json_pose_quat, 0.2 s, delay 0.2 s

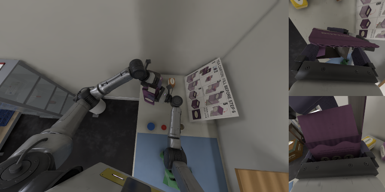R 524 65 170, 18 98 -5, 98 -18 -7, 85. L 534 78 248, 21 -46 -86, -13 -89 44, 94. Head 20 66. Camera 216 20 780, 38 14 -92, 34 -94 0
{"right": {"position": [0.524, 0.065, 0.170], "rotation": [0.459, -0.572, -0.447, -0.512], "gripper": 0.085}, "left": {"position": [0.534, 0.078, 0.248], "rotation": [0.232, 0.965, -0.040, 0.118], "gripper": 0.094}, "head": [0.343, 1.157]}

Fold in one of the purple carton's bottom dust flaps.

{"right": {"position": [0.524, 0.067, 0.170], "gripper": 0.083}, "left": {"position": [0.532, 0.073, 0.236], "rotation": [0.214, 0.969, -0.045, 0.117]}}
